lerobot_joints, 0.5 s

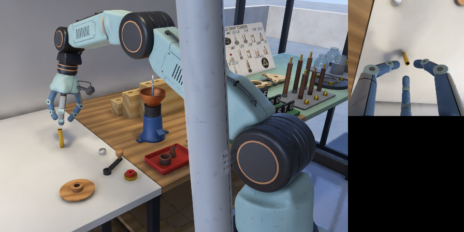R joints -8 48 48 12 72 -86, 636 141 105, -1 22 -98, 1 98 22, 37, tips 0 -24 146, 24 14 147, -24 14 147. Torso joints 190. Base. Camera -306 468 552, 69 -59 -42, -64 -77 3
{"j1.pos": -7.7, "j2.pos": 48.4, "j3.pos": 48.2, "j4.pos": 11.5, "j5.pos": 72.0, "j6.pos": -85.6, "grip.pos": 26, "thumb_x.pos": 0.0, "thumb_y.pos": -23.9, "thumb_z.pos": 145.8, "index_x.pos": 23.9, "index_y.pos": 13.8, "index_z.pos": 146.6, "middle_x.pos": -24.3, "middle_y.pos": 14.1, "middle_z.pos": 146.6, "t1.pos": 189.8, "forward.pos": 0.0, "left.pos": 0.0, "turn_left.pos": 0.0}

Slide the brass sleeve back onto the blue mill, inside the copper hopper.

{"j1.pos": -12.5, "j2.pos": 50.5, "j3.pos": 42.8, "j4.pos": -2.6, "j5.pos": 76.4, "j6.pos": -76.3, "grip.pos": 28, "thumb_x.pos": 0.0, "thumb_y.pos": -27.6, "thumb_z.pos": 146.9, "index_x.pos": 23.9, "index_y.pos": 14.1, "index_z.pos": 146.6, "middle_x.pos": -24.5, "middle_y.pos": 13.8, "middle_z.pos": 146.0, "t1.pos": 189.8, "forward.pos": 0.0, "left.pos": 0.0, "turn_left.pos": 0.0}
